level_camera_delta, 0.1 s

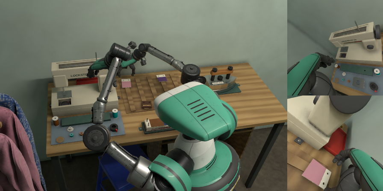R -65 1136 1440, -4 99 10, -99 -2 -13, 65, tips 15 7 124, 24 86 125, 6 87 125, -10 40 66, -22 39 60. L -139 830 1016, 0 100 0, 80 0 -60, 96, tips 15 12 123, 21 -106 124, 4 -106 125, -13 -107 122, -28 -104 102. Base. Camera 1986, 3 67 74, 100 -4 0

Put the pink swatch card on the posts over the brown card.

R500506500500500500499t500500500i500500500m500500500r500500500l500500500 L500500500 B500500500
